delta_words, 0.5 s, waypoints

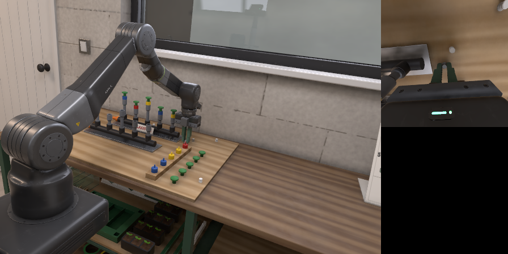R 25 476 1148, 0 100 0, 91 0 -42, 12. Base. Camera 508, 3 34 94, 100 -10 0

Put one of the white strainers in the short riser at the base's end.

R up 23 close 3
